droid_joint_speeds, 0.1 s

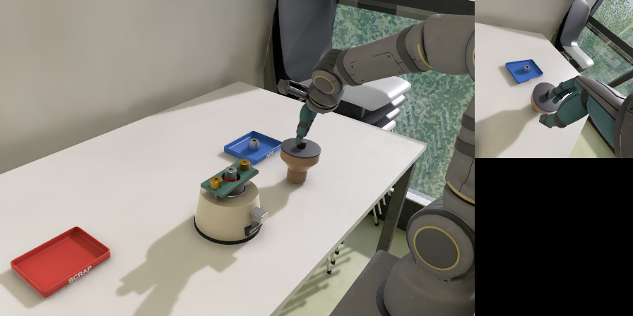R joints 12 -5 -10 124 -36 34 78, 420 -191 903, 20 10 -98, 34 -94 -3, 33, tips 12 16 105, 20 62 106, 6 62 106. Torso joints 422. Base. Camera 27 594 1334, 50 -71 -50, -79 -61 6

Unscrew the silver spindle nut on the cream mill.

[-0.47, 0.89, 0.51, -1.08, 0.25, 2.02, 1.49, 0.70, 0.000, 0.009, 0.005, 0.000, 0.000, 0.000, 0.000, 0.000, 0.000, 0.000, 0.000, 0.000, 0.00]
